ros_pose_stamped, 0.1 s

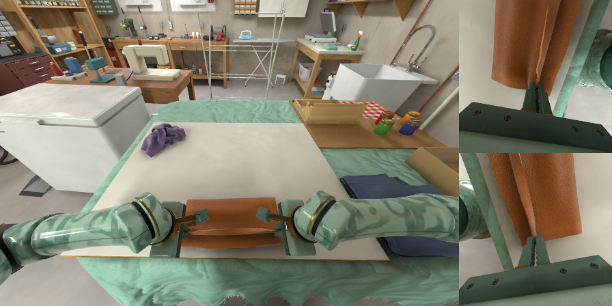R 366 -139 843, 29 11 -95, 96 1 29, 6. L 361 125 843, 28 -10 -95, -96 0 -28, 4. Base. Head 0 42. Camera 183 0 1300, 74 0 -67, 0 -100 0
right_pose: {position: {x: 0.3660, y: -0.1387, z: 0.8434}, orientation: {x: 0.688, y: 0.708, z: 0.142, w: 0.065}}
right_gripper: {position: 0.0057}
left_pose: {position: {x: 0.3613, y: 0.1245, z: 0.8430}, orientation: {x: -0.694, y: 0.704, z: -0.138, w: 0.065}}
left_gripper: {position: 0.0037}
base: {forward: 0.0000, left: 0.0000, turn_left: 0.000}
head: {pan: -0.001, tilt: 0.732}

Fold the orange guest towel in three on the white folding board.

right_pose: {position: {x: 0.3627, y: -0.1393, z: 0.8391}, orientation: {x: 0.689, y: 0.709, z: 0.137, w: 0.061}}
right_gripper: {position: 0.0072}
left_pose: {position: {x: 0.3579, y: 0.1245, z: 0.8386}, orientation: {x: -0.695, y: 0.703, z: -0.134, w: 0.064}}
left_gripper: {position: 0.0005}
